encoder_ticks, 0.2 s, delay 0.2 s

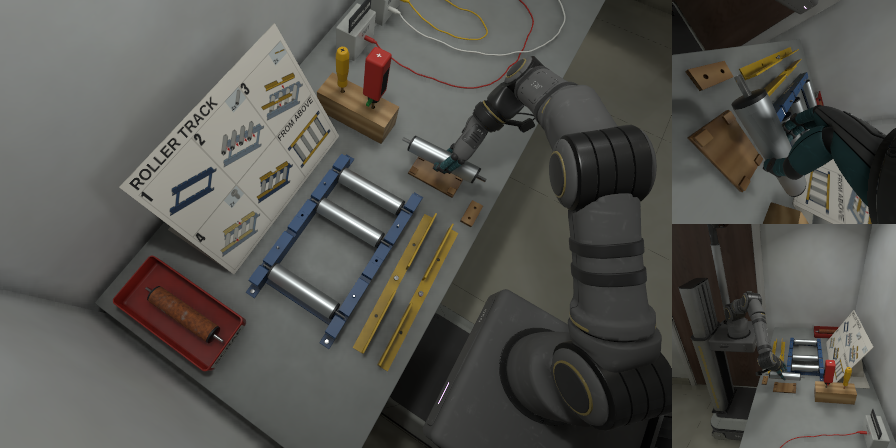R joints 44 54 -20 76 -129 -86 3, 387 -309 89, 38 0 -92, 0 100 0, 32, tips 13 16 105, 20 61 105, 6 61 105. Torso joints 556. Base. Camera 356 176 813, 19 -30 -94, -84 -54 0
2546,2663,1816,2910,579,1072,2079,32,13,16,105,20,61,105,6,61,105,556,0,0,2048

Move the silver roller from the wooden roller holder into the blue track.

2435,2525,1849,3133,613,1201,2084,17,15,44,96,19,46,101,5,47,100,556,0,0,2048
